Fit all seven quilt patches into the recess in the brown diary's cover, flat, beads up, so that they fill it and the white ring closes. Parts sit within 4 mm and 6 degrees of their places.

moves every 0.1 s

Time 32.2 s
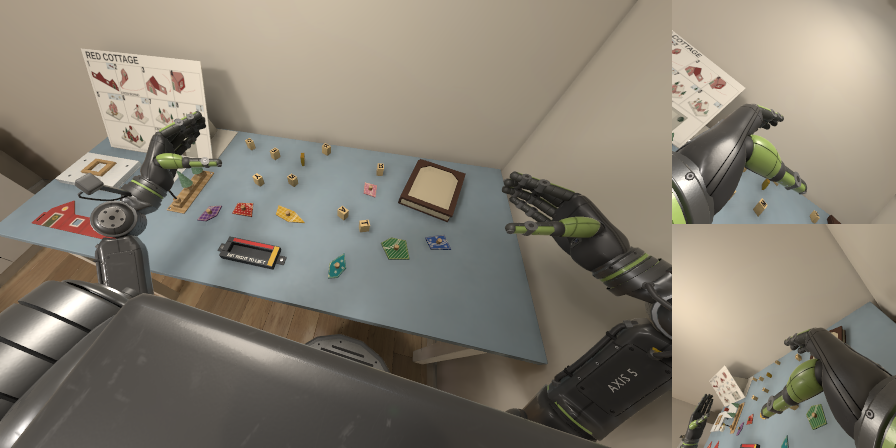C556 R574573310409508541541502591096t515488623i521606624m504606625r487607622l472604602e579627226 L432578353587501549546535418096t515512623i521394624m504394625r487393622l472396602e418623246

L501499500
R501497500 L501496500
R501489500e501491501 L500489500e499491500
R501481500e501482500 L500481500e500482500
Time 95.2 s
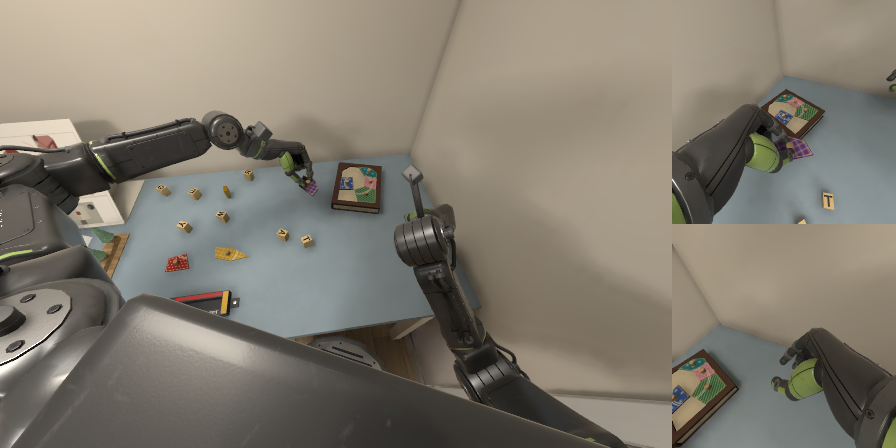C557 R550611332483578560596500527012t515528624i515566626m506544575r490540566l479540559e570624249 L481613358540587473445500417001t516465624i516442625m507455565r490458558l479459552e392562301

L503500501500497500500
L505501504500493500500
L507502508501487500500
L510504512501482500500
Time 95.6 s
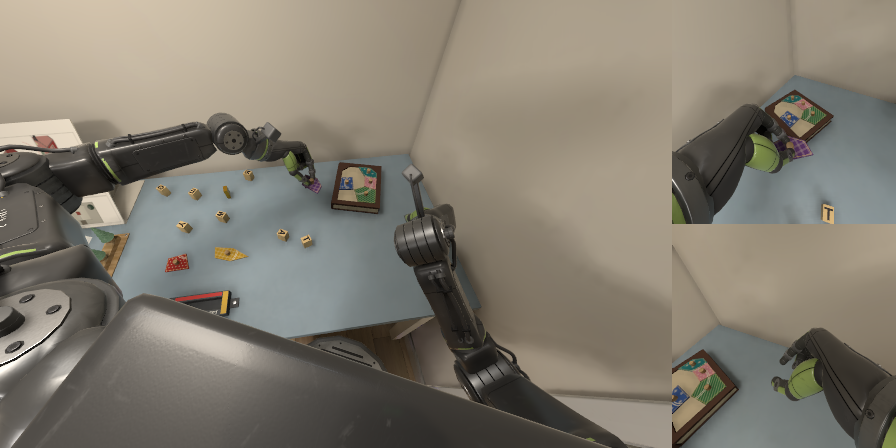C557 R550611332483578560596500527012t515528624i515566626m506544575r490540566l479540559e570624249 L483614361544587479457500410001t516465624i516442625m507455565r490458558l479459552e392562302

L513507516500477500500
L516508518500474500500
L516507519501472500500t501493498i501506498
L516506519501472500500t501492498i501508498m500500499r499499499
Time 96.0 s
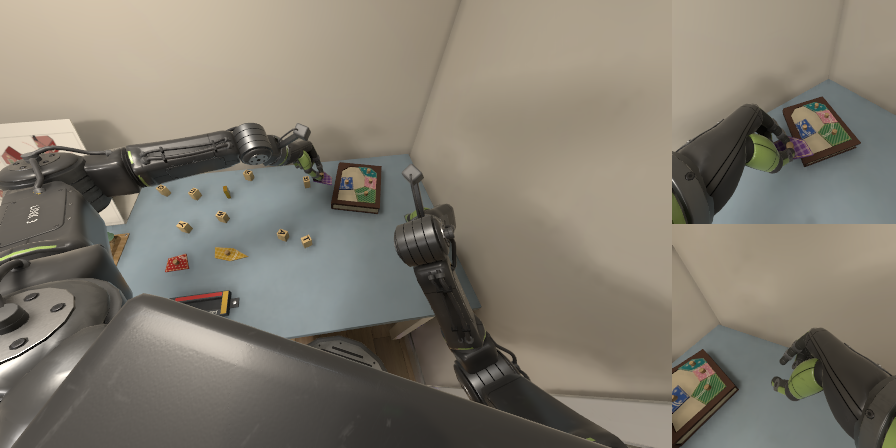C557 R550611332483578560596500527012t515528624i515566626m506544575r490540566l479540559e570624249 L489618369548588496492499400001t516465624i516442625m507455565r490458558l479459552e398566307

L516507519501472499500t501490497i501509497l500499499
L517507519501472499500t501489497i501511497m500500498
L517507519501472499500t502488496i502512496e536516519
L517507518501472500500i502513495r500500499
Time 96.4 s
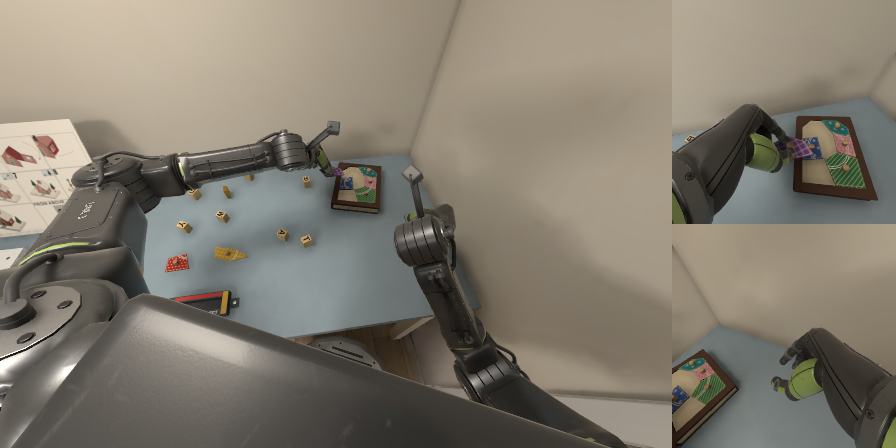C557 R550611331483578560596500527012t515528624i515566626m506544575r490540566l479540559e570624249 L496622379546587515532500405000t516464624i516443625m507455563r490457557l478458552e411574314

L517507518501472500500i502511496
L518508518500472499500t501488496i502512496
L518508518500472499500t501487495i502512495
L518508518500473500500t501489496i502511496
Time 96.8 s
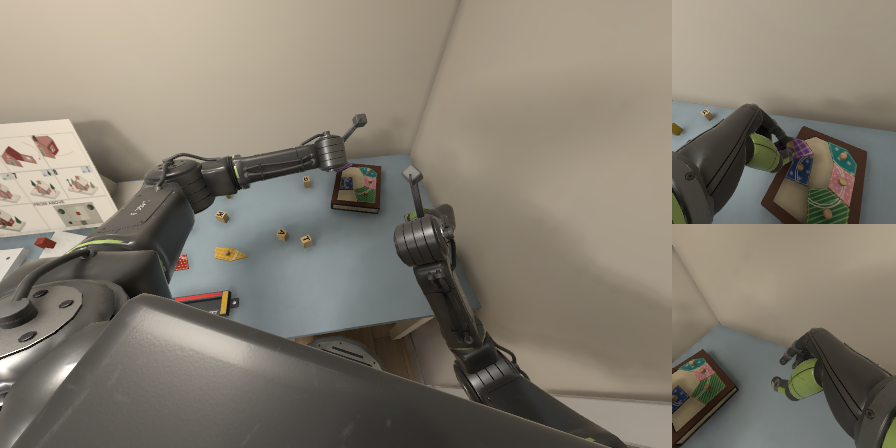C557 R549611331483578560596500527012t515528624i515566626m506544575r490540566l479540559e569624249 L503626388537587533567499426000t517464624i516443625m507455563r490457556l478458551e430580321

L518509518500473500500t501488496i502512495e558505508
L518509517500473500500e562501505
L517510517500474500500
L516512515500476500500
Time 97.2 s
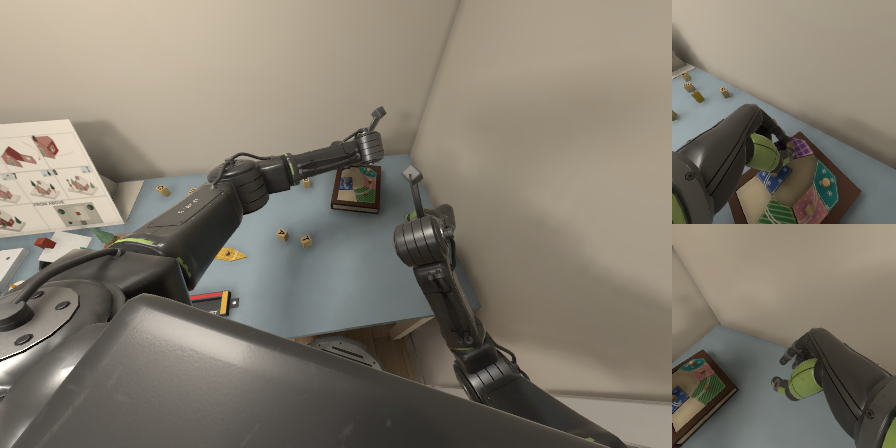C557 R549611331483578560596500527012t515528624i515566626m506544575r490540566l479540559e569624249 L509631397521587544590499457000t517464624i516443625m507455563r490457556l478458551e456582323

L512512511500480500500
L508510507500485500500
L504509504500491500500
L501508501500495501500
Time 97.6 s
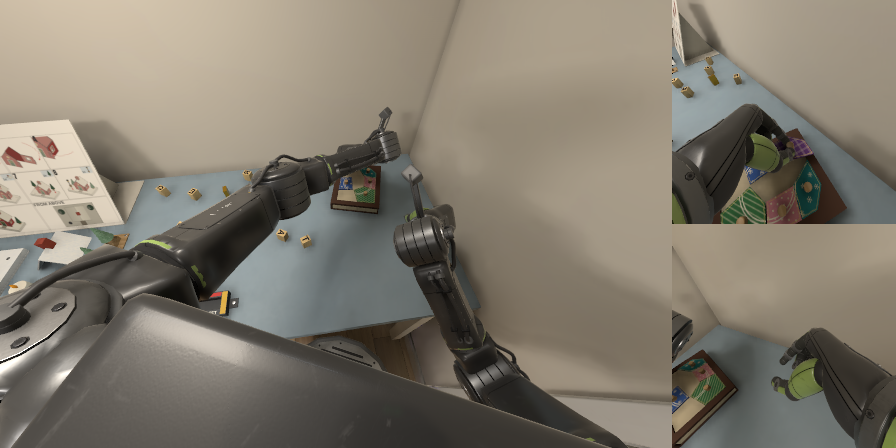C557 R549611331483578560596500527012t515528624i515566626m506544575r490540566l479540559e569624249 L512636400512588547597500475000t517464624i516443625m507455563r490457556l478458551e476580319

Lt500490497i502509497
Lt500495499i501505499
Lt499495499
Lm500500501r500500501l501501501
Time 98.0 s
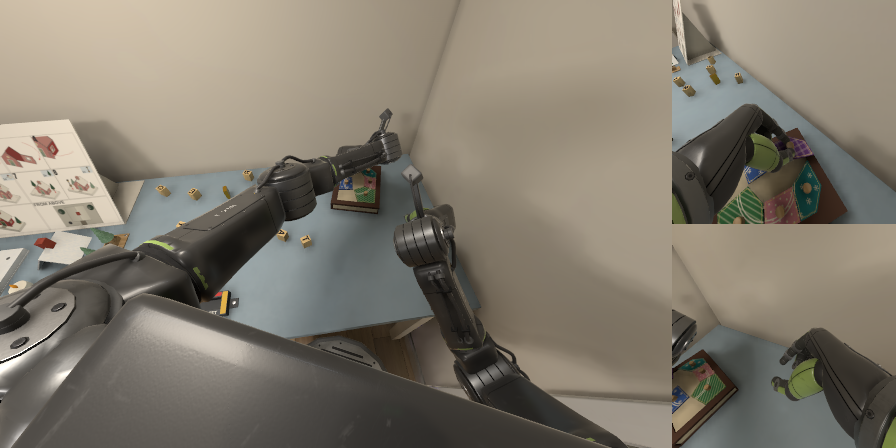C557 R549611331483578560596500527012t515528624i515566626m506544575r490540566l479540559e569624249 L512637400511588547597500477001t516465624i516442626m507455563r490457556l478458551e479579318

L498499498
L497500496500502500500m500500502e489501503
L495500495500503500500
L493500495500503500500
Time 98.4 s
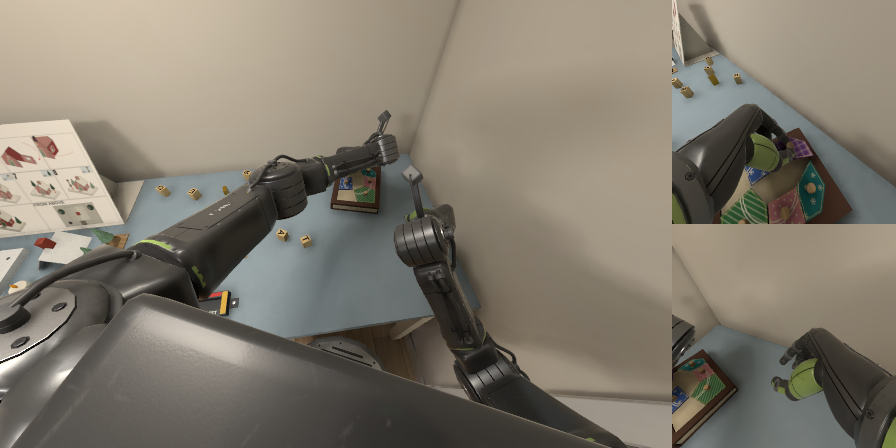C557 R549611331483578560596500527012t515528624i515566626m506544575r490540566l479540559e569624249 L511637399512588547597500474001t516465624i516442626m507455565r490457557l479459552e475580320

L494501494500503499500
L496501495500503499500
L497500496500502500500
L499500498
